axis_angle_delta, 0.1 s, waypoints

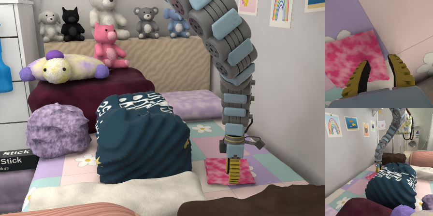R 301 -42 25, -1 0 -100, -28 -96 0, 50. Base. Camera -130 -946 578, 20 93 -30, 98 -21 -1

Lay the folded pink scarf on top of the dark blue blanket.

position: 0.0 -0.1 -1.5; rotation: 0.16 -0.45 0.88 0.9; gripper: 4.9
base: 0.0 0.0 0.0
